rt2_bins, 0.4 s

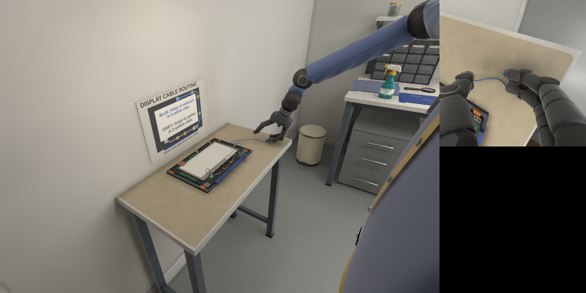R 735 -613 846, 37 0 -93, -86 -37 -34, 64, tips 0 -91 176, 15 -4 167, -15 -4 167. Base. Camera 164 330 1468, 61 -59 -52, -72 -70 -5

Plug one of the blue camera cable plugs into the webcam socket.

0 134 126 129 123 123 177 148 128 128 128 128 128 128 128 128 128 128 128 128
